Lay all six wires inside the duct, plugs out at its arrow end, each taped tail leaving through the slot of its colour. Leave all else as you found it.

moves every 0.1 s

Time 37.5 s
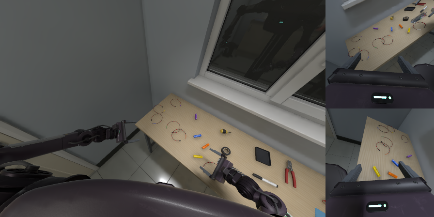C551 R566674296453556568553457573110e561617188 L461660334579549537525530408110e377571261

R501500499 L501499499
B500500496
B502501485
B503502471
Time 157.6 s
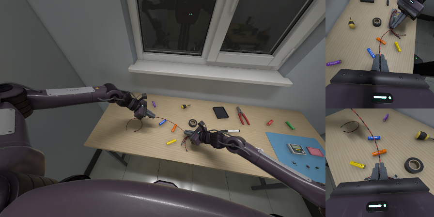C551 R540662332446564555571501570003e620592237 L491640348567575502503500400002e396554298

R531499494503519502500 L545481505501501503500
R531499494503519502500 L545483504501501503500
R530500494503519501500 L544486502500501503500
R530500494503518501500 L544489502500500503500
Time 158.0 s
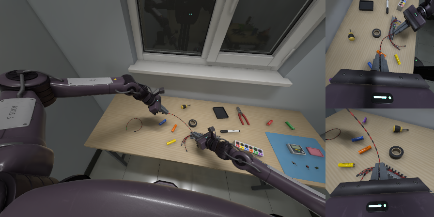C551 R552663330460560569587500550003e623589227 L508634350563577501501500400002e410551308

R530499494504518501500 L544490502500500503500
R531500494504519501500 L543491502500501503500
R530501494503519501500 L542493502501501503500
R530504494503519500500 L543496502501501502500
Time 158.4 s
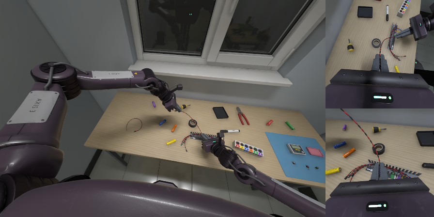C551 R567663328483555582598501520003e624588221 L530630352559581500500500400002e427550315

R529507494503519500500 L541501501500501503500
R528510493503518500500 L539506501500501503500
R526511494503516499500 L536508501501500502500
R519509495503513499500 L526508500501500502500
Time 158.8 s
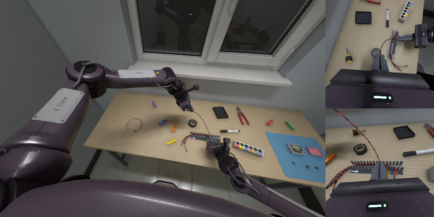C551 R580667325506552585600501493003e621592218 L548632353555583500499500400002e446551318

R511505497502508500500 L515505500
R504502498500504500500 L506501500500500500500
hold
hold
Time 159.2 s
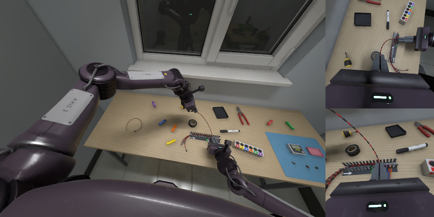C551 R583669325513551585599501485003e619594217 L553634353554584499498500400002e452552317

hold
hold
hold
L498499499
R498499499 L497499499
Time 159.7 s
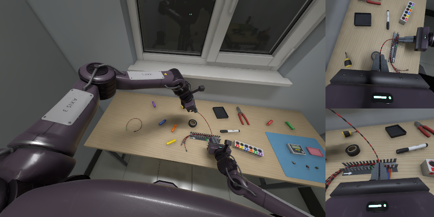C551 R583669325513551585599501485003e619594217 L553634353554584499498500400002e452552317

hold
hold
hold
R499501499 L499500498
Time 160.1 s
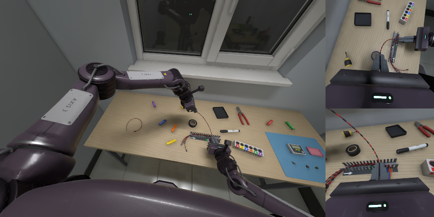C551 R583669325513551585599501485003e619594217 L553634353554584499498500400002e452552317

R498502499 L499502498
R498505499 L499503499
R499507499 L498504499
R499508500 L497505498
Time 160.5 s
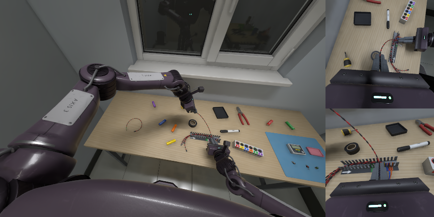C551 R583672325513551585599501485003e618596218 L553635353554584499498500400002e452553317

R498508500 L494507496
R498505499 L486511490500501499500
R499503499 L478515485
R499501499 L472519482500501498500
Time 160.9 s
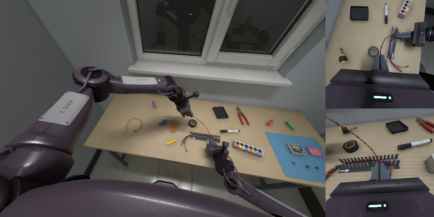C551 R583675325513551585599501485003e617598218 L546641349555583499497500400002e445555318

L470523479500501498500e473508499
L471526479500501498500e473510496
R499499499499500500500 L474527482500502498500
R499499499496500500500 L477530486
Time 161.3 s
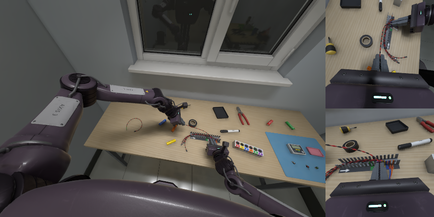C551 R583674325513551585599501485003e617597218 L535652341557582498496501400002e433560316

R499499499492500501500 L481532491500501498500
R499500499489500502500 L485532496500501498500
R499500499487500502500 L487530498500501499500
R499500499488500502500 L491524494500501499500
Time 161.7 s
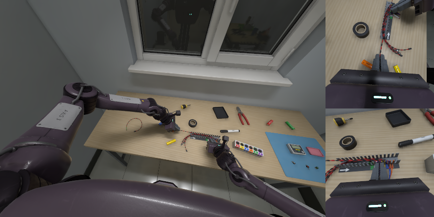C551 R583675325512566575599500484003e620594219 L528668338559580497494501400002e430567314

R499499498492500501500 L493519490500501499500
R499499498496499500500 L494515489
R498499498498499500500 L495512488
L496509490500499500500
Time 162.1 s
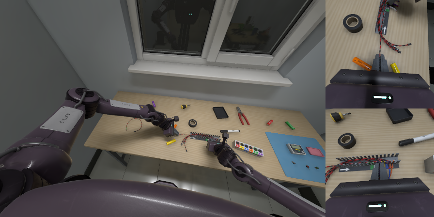C551 R583675325511570571599500485003e621592220 L527674334560580496493500400002e429572313

L497506494500497501500
R499500498 L498500495500493502500
L500495495500489503500
L501491496500485504500
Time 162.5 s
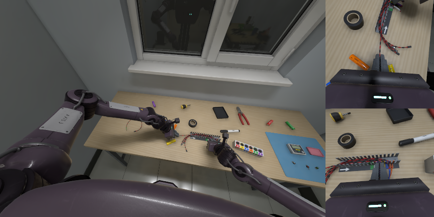C551 R583675325511570571599500485003e621592220 L528674332558582504506500400002e428573312

L502490495499483505500
L502491493499482505500
L502493491500482504500
L502496490500482502500
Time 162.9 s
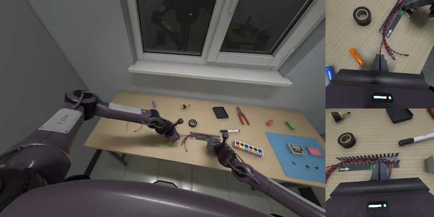C551 R583675325510570571599500485003e621592220 L529671329549585518533500406002e428574312

L502498489500482501500
L503500488500482500500e507509499
L503502489501482498500
L504505489503483496500
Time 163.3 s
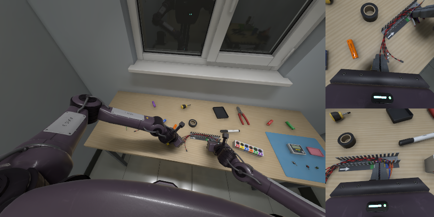C551 R583675325511570571599500485003e621592220 L530671325544584532558500419002e430578311

L503508490504485496500
L502508492504489496500
L501506495503492496500
L500503498
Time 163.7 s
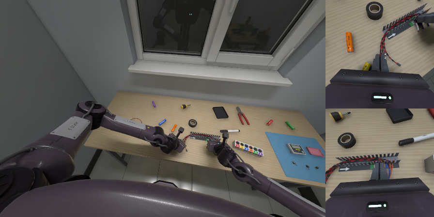C551 R583675325511570571599500485003e621592221 L532675322543580542570500429002e432584309

hold
hold
hold
hold
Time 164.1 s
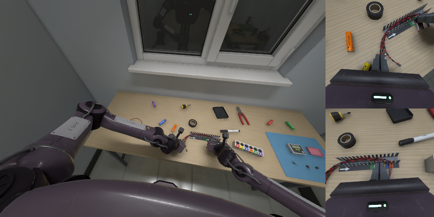C551 R583675325511570571599500485003e621592221 L532675322543580542570500429002e432584309

L499498499500500500513
R499499499500500500510
R499498499500500500508
hold
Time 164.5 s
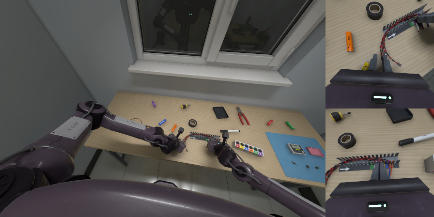C551 R583674325510570571599500485003e621592221 L532674322543580542570500429015e432584309

hold
hold
hold
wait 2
L493497493
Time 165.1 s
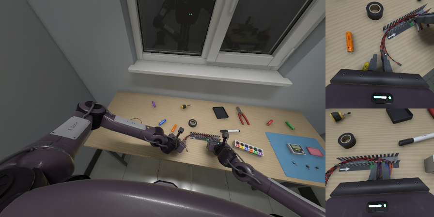C551 R583674325510570571599500485011e621592221 L532674322543580542570500429015e432584309

L486495487
L484495485
R498498499 L485495486
R498493497 L487492490
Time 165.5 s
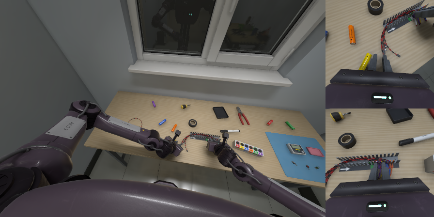C551 R583674325510570571599500485011e622592221 L526673316543580542570500429015e427583308

R497487495500499500500 L489488496501500499500
R491482495500496500500 L483483500
R485479496500492500500 L474479503502501498500
R478479500500488500500 L465481509502502497500
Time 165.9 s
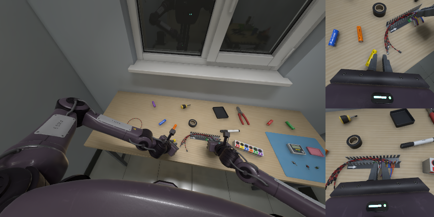C551 R580668323507570571599500490011e624587220 L520667316544579543570500428015e417577307

R472482503500485500505 L459485515502502497500
R469487505499483500500 L455490518503502497500
R468491506499481500500 L454495519503502497500e456488470
R467495507499481500500 L454498521503502496500e457494463
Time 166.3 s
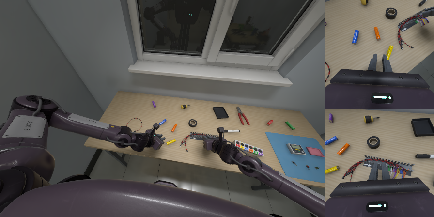C551 R567661325488571570598500517013e625585222 L499661324549575545567500426015e398568297

R466498507499482500500 L454499521503502496500e464493464
R466500506499481500500 L453499521503502497500e472491468
R467500506499481500500 L454500520503502497500e478490472
R467500507499482500500 L456504520503502497500e484493477
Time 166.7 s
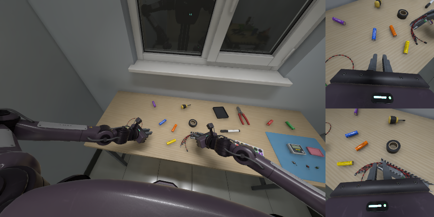C551 R552661329469572562589500545016e623591229 L479660333554570546565500424015e384564282

R467500507499482499500 L457508519503501497500
R469500506499483499500 L461512516503501497500
R473500505499485500500 L466514513503502497500
R480500503500489500500 L476512509
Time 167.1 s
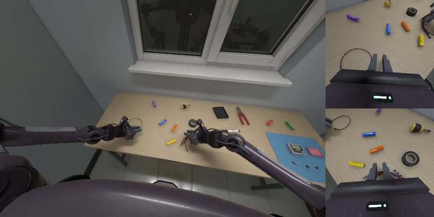C551 R538661332455573551575500566016e618596238 L462666341559565548563500422015e381563276

R488499502500493500500 L485508505501500499500
L494504502
R499499499500499500500
L501499499
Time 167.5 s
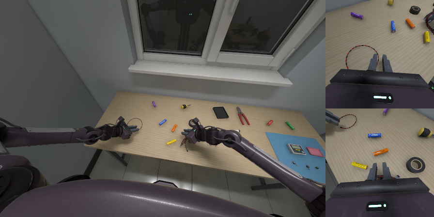C551 R535661332452573548571500571016e616597241 L457668342560564548563500422015e381564276

hold
R501500499 L500499499
hold
R502500499 L501499499
R502500499 L502499499
R502500499
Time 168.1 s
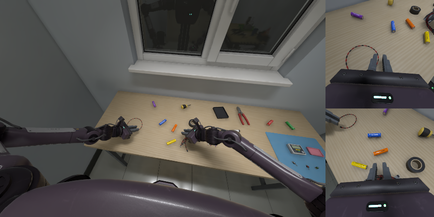C551 R535662332452573548571500571016e616597241 L458668342559564548563500422015e381564276

hold
hold
hold
L502504501500501500500
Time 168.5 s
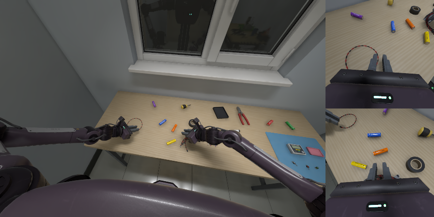C551 R535662332452573548571500571016e616597241 L458669343559564548563500422015e381564276

L503510503
L504514505
L504515505500501500495
L503512502
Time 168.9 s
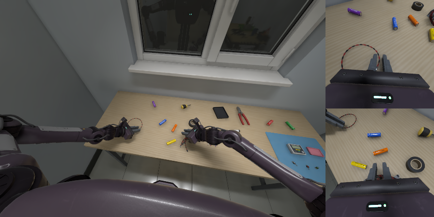C551 R535662332452573548571500571016e616597241 L459674345560564547562500421015e385568281

L501507499
hold
L500500498500500500497
hold
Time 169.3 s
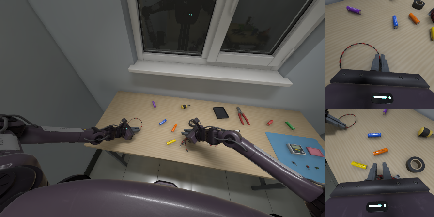C551 R535662332452573548571500571016e616597241 L459676345560564547562500421004e385569282

L501500499500500500497
hold
hold
hold
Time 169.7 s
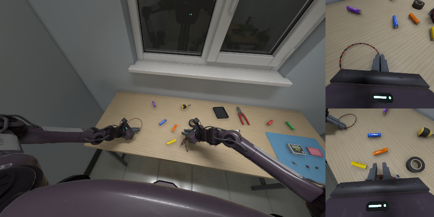C551 R535662332452573548571500571016e616597241 L459676345560564547562500421002e386569282

L500495500
L500490500500500500505
L500483501500501500500
L499476502500502500500
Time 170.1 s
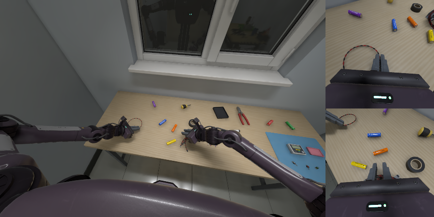C551 R535662332452573548571500571016e616597241 L459672345561564547561500421003e384567280

L498467502500503500500
L499460502501504500500
L502456500500505500500
L504455496500506500500
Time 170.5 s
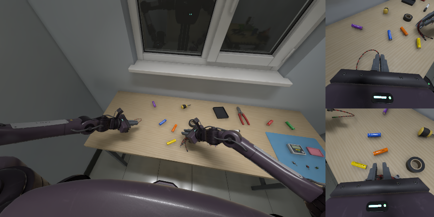C551 R535662332452573548571500571016e616597241 L459656346563564544557500418003e379560272

L509457490500507500500
L514461485500507500500
L519468478500506500500
L524475472500507500500
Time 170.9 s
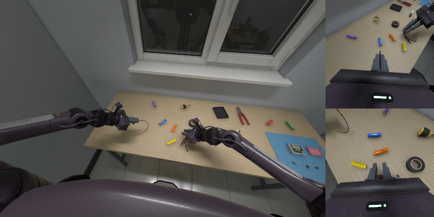C551 R535662332452573548571500571016e616597241 L466638338567564536547500412002e375555264

L528482467500507500500
L530489464500507500500
L531495463500507499500
L531499463500507499500
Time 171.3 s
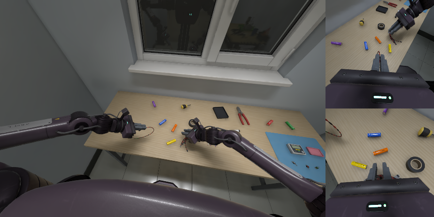C551 R535662333452573548571500571016e616597241 L479634323571564529537500407002e375555262

L528504469500506500500
L523509477500506500500
R499500499 L516514488500507500500
R498500500500499500500 L510518500500507500500e510505525
